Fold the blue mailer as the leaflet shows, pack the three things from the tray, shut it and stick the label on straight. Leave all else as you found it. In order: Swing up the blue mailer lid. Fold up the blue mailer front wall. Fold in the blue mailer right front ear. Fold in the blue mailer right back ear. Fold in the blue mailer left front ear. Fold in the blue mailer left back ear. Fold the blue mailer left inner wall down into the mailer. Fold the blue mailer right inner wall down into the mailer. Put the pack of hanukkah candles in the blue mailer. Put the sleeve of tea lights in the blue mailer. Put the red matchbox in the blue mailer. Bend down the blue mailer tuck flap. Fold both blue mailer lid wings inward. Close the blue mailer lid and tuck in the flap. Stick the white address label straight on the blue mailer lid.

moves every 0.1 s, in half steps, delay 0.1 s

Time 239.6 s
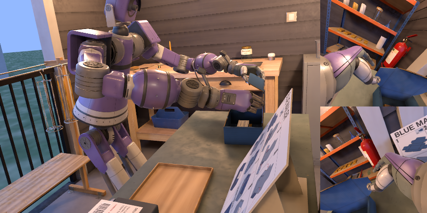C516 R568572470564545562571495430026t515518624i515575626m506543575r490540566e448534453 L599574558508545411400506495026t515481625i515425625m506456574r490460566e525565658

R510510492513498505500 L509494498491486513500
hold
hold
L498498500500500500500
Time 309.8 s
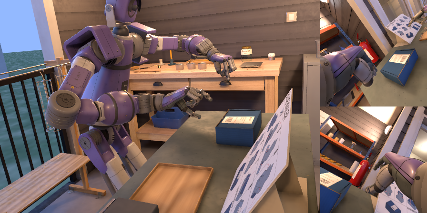C516 R529576488579557479553418478041t515508625i515585626m506544574r490541566e418557459 L569569564521590462456543579000t522456581i517452624m506456575r490460566e526533673

hold
hold
R500500502
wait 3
Lt499500502i499497501
Lt499502517i498483504
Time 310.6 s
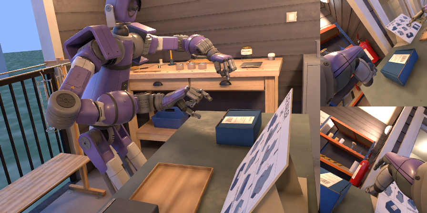C516 R529576489579557479553418478041t515508625i515585626m506544574r490541566e418557459 L569569564521590462456543579000t521456581i517452625m506456575r490460566e526533673

Lt496519538i497462504
Lt495542540i498454500
Lt495551523i500460495
Lt498536505
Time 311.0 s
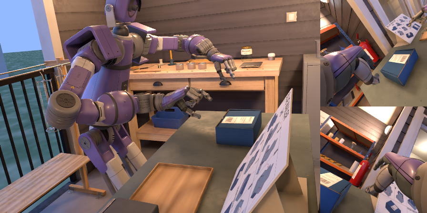C516 R529576489579557479553418478041t515508625i515585626m506544574r490541566e418557459 L569569564521590462456543579048t516493625i515406627m506456575r490460566e526533673

Lt499517498
Lt500507498
Lt500504499
hold
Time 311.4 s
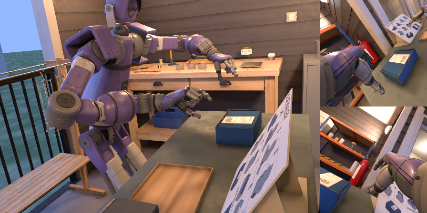C516 R529576489579557479553418478041t515508625i515585626m506544574r490541566e418557459 L569569564521590462456543579069t515511623i515398625m506456575r490460566e526533673

hold
hold
hold
hold
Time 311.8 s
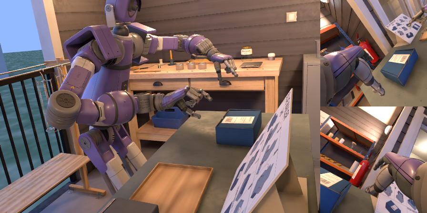C516 R529576489579557479553418478041t515508625i515585626m506544574r490541566e418557459 L569569564521590462456543579070t515512623i515398625m506456575r490460566e526533673

hold
hold
hold
hold
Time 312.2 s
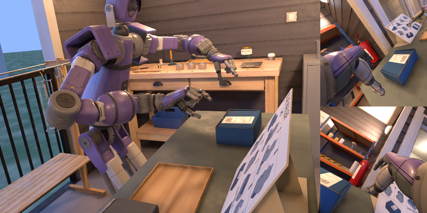C516 R529576489579557479553418478041t515508625i515585626m506544574r490541566e418557459 L569569564521590462456543579070t515512623i515398625m506456575r490460566e526533673

done
